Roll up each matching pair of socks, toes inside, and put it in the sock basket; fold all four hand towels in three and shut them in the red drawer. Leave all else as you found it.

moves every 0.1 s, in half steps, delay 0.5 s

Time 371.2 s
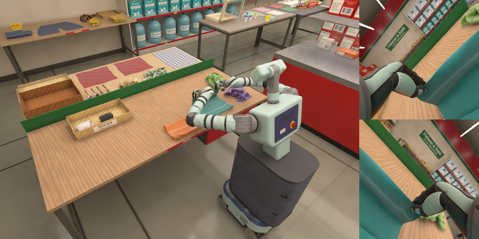C540 R580748638480594528445466576001t513530605i518542605m504545607e676720618 L534748605480594528555534424000t512470605i517458605m503456606e524723507

R527512460505500503500e514516497 L529514461505500503500e498516484
R527516460505500503500e513522495 L529516461505498503500e503522485
R527518463505500503500e513524492 L527518463505500503500
R526520465505502503500e511526491 L525520464505500503500
R524524465505502503500e510528490 L524522465
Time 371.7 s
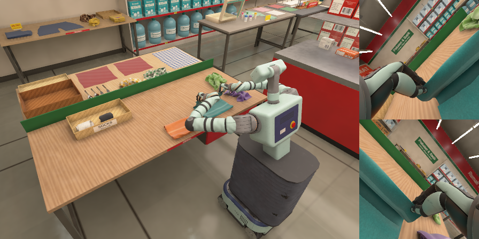C540 R588747627475590535447457573001t513530605i518542605m504545607e683724618 L542748594475590535553543427000t512470605i517458605m503456606e523728500

R522526467505500503500 L524526468502500504500
R520526470 L522528471504500505500
R518524474503500502500 L518526474503500502500
R513520480 L513520480502500501500
R510514485503500499500 L509514487502500501500
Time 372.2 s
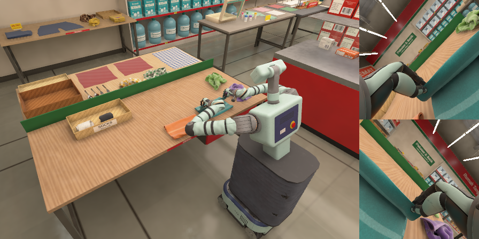C540 R595753617471588539449452571001t513530605i518542606m504545607e687730616 L549753584472587540551549429000t512470605i517458605m503456606e523733495

R506506492 L507506493
hold
hold
hold
R501496498498500499500 L501496498498500499500
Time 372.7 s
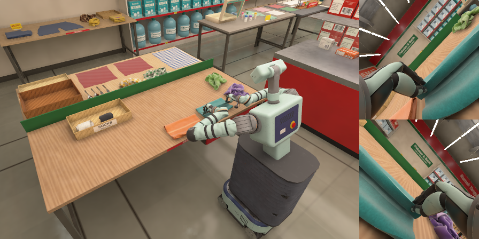C540 R600760610469586542450448570001t513530605i518542606m504545607e690737613 L554760577470585542550552431000t512470605i517458605m503456606e525740491

R502496497497500498500t503527487i497483491m500490493 L502496497497500498500t504473487i498516491m501509494
R502496497497500498500t501510496i499500499m500502498 L502496497497500498500t502490496i500500499m501498498
R502496497497500498500t500494500i499512500m500511500 L502496497495500497500t501506499i500487501m501489500
R502494497495500497500t500490500i499515500m501512499 L502494497495500497500t501510500i500485500m501488499
R502494497495500497500t500488500i499515499m502512499 L503496495497500498500t501511500i499484499m501488499
R503496495497500498500t500492500i500508499m501506499 L503496495497500498500t500507500i500492499m500493499
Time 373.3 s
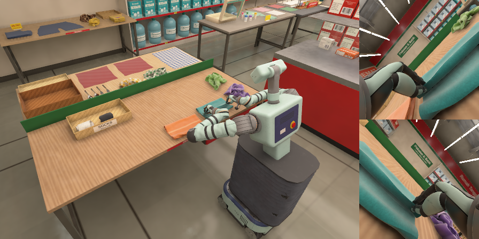C540 R600761609470586542450448569001t513530605i518542606m504545607e690738613 L555761577470586542550552431000t512470605i517458605m503456606e525741490

R503496495497500498500t500497500i500502500m501502500e498490506 L502496497495500497500t500502500i500498500m500498500
R502496497495500497500i500498500 L502496497495500497500
R502496497t500501500 L502494497497500498500
R502494497498500499500i500499500
R501496498
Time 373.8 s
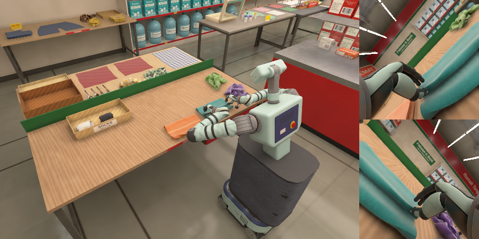C540 R601761609473588538448453571020t513523605i518556606m503556605e690738613 L555761576472588539551548429020t513477604i518444605m504444605e525741491

hold
L501498498
R501496498t500497500i500503500m499503500 L501498498498500499500t500503500i500497500m500497500
R501494498497500498500 L500496500497500498500
R500492500492500494500 L499492502493500496500e496486509
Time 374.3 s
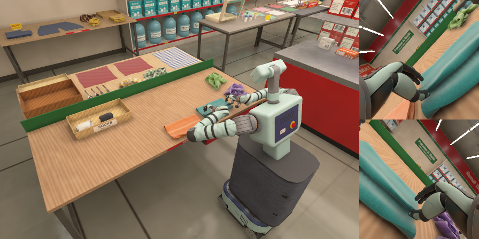C540 R601760608475590536447456573025t513521604i518558605m504558605e689737613 L556761575475590536552544427025t513479604i518442605m504442605e525741491

R498492503488500492500m500501500 L498490503488500492500e495482514
R497492505485500490500 L498490503485500490500e497484515
R497492505482500488500 L497492505482500488500e496484517
R497490505480500487500 L496492507480500487500e497482519
R496492507480500487500 L497490505480500487500e498480518
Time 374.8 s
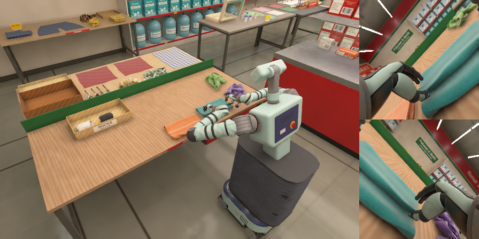C540 R601760608476591534447458574029t513519604i518560605m503560605e689736614 L555761575476591534553542426029t513481604i518440605m504440605e525740491

R496492507480500487500 L497492505481500485500e498480518
R497492505480500487500 L497494505481500485500
R497496505481500485500 L497496505480500487500
R496496507481500485500 L496496507480500487500
R496500507480500487500 L496500507478500485500
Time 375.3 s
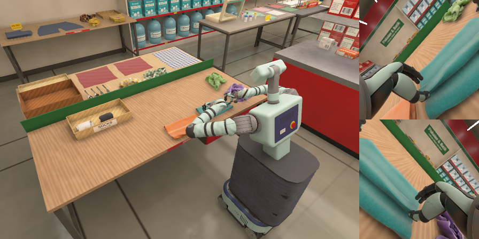C540 R600759610486597519443477579030t513518604i518561605m503561605e687732616 L554759577486597519557523421030t513482604i518439605m504439605e524736495

R497502505480500487500 L496502507478500485500
R497504505478500485500 L496504507480500487500
R496506507480500487500 L497506505480500487500
R497506505480500487500 L497504505481500485500
R499502502482500488500 L499502502485500487500
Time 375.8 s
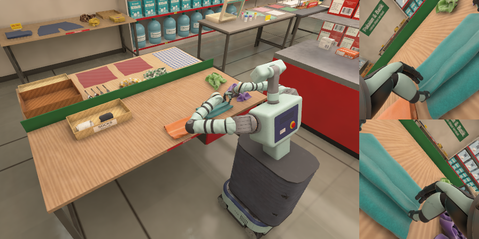C540 R599759611500600500441500581030t513518604i518561605m503561605e683727617 L554759578500600500558500419030t513482604i518439605m504439605e523731500

R501500498487500491500 L501500498487500491500
R508498488493500496500 L509498487
R516496477 L518496476498500499500
R524494468 L522496467
R526496465 L525496464
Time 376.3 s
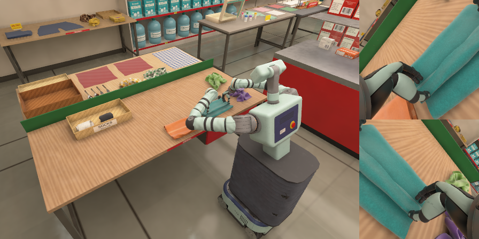C540 R598761612514597481443524579030t513518604i518561605m503561605e679724618 L553761579514597481557476421030t513482604i518439605m504439605e524727504

R524496465 L524496465
R522496467 L523496470
R521494469 L523494470e498502492
R523494470 L521494469
R522494471 L520494470
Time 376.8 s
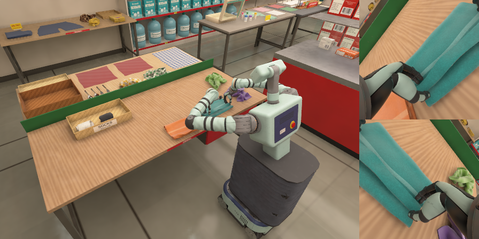C540 R602761607517596476444529577030t513518604i518561605m503561605e680722618 L557761574517596477556471422030t513482604i518439605m504439605e523725504

R518492474 L521492473
R517486475502500501500 L518486476500500500500
R516482477503500502500e502494501 L515482478503500502500
R513478480503500502500 L512476482
R511474483503500502500 L511474483503500502500
